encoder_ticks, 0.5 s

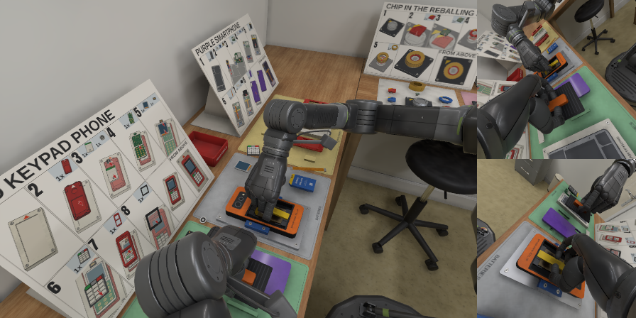R joints 74 27 -58 96 87 -79 -29, 484 -18 846, 0 -1 -100, 1 100 -1, 3, tips 18 34 107, 20 59 109, 6 45 63, -10 43 57, -22 41 51. L joints 78 49 -56 98 105 -83 -44, 479 171 894, 0 -1 -100, 1 100 -1, 7, tips 17 -31 107, 18 -61 108, 6 -45 65, -10 -43 58, -22 -41 53. Torso joints 187. Base. Camera 391 369 1358, 30 -68 -67, -92 -40 -1
2892,2354,1385,3135,3038,1152,1713,3,18,34,107,20,59,109,6,45,63,-10,43,57,-22,41,51,2941,2604,1415,3167,3246,1102,1550,7,17,-31,107,18,-61,108,6,-45,65,-10,-43,58,-22,-41,53,187,0,0,2048

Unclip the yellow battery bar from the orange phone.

2921,2347,1399,3133,3056,1126,1728,0,19,37,104,19,54,106,6,45,63,-11,43,56,-22,42,51,2940,2604,1415,3167,3246,1102,1550,0,17,-33,105,18,-56,105,6,-45,65,-10,-43,58,-21,-41,53,187,0,0,2048
